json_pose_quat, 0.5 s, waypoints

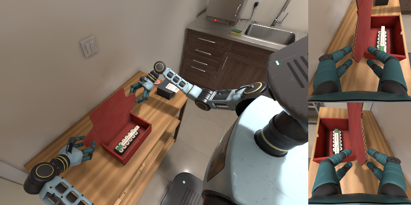R 599 -143 168, 25 76 -60, 97 -19 17, 36, tips 19 -26 131, 19 26 131, -19 26 131, -19 -27 131. L 595 200 169, 27 -75 -60, -96 -21 -17, 35, tips 19 26 131, 19 -26 131, -19 -26 131, -19 26 131. Base. Camera 194 278 789, 36 -55 -75, -83 -56 2
{"right": {"position": [0.599, -0.143, 0.168], "rotation": [0.224, -0.666, -0.597, -0.388], "gripper": 0.036, "thumb": [0.019, -0.026, 0.131], "index": [0.019, 0.026, 0.131], "middle": [-0.019, 0.026, 0.131], "ring": [-0.019, -0.027, 0.131]}, "left": {"position": [0.595, 0.200, 0.169], "rotation": [0.219, 0.672, -0.590, 0.390], "gripper": 0.035, "thumb": [0.019, 0.026, 0.131], "index": [0.019, -0.026, 0.131], "middle": [-0.019, -0.026, 0.131], "ring": [-0.019, 0.026, 0.131]}, "base": [0.000, 0.000, 0.000]}

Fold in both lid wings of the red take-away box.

{"right": {"position": [0.602, -0.131, 0.158], "rotation": [0.222, -0.671, -0.592, -0.387], "gripper": 0.020, "thumb": [0.019, -0.018, 0.131], "index": [0.019, 0.017, 0.131], "middle": [-0.019, 0.017, 0.131], "ring": [-0.019, -0.017, 0.131]}, "left": {"position": [0.599, 0.188, 0.159], "rotation": [0.221, 0.672, -0.592, 0.387], "gripper": 0.017, "thumb": [0.019, 0.016, 0.131], "index": [0.019, -0.017, 0.131], "middle": [-0.019, -0.017, 0.131], "ring": [-0.019, 0.017, 0.131]}, "base": [0.000, 0.000, -0.001]}
